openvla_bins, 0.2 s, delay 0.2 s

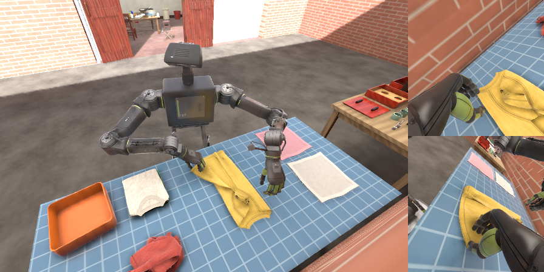R -49 162 995, 0 74 67, 98 -12 14, 26, tips 15 27 124, 21 68 125, 4 67 125, -12 68 122, -28 70 109. L 265 224 814, -14 74 66, -20 -67 71, 30, tips 15 -24 124, 21 -69 125, 4 -69 125, -12 -70 121, -28 -72 109. Base. Camera 1607, 0 -74 -68

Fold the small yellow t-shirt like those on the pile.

128 133 133 130 128 128 68 128 128 128 128 128 128 128 128 128 128 128 128 128 128 128 128 128 128 128 128 128 81 128 128 128 128 128 128 128 128 128 128 128 128 128 128 128 128 128 128
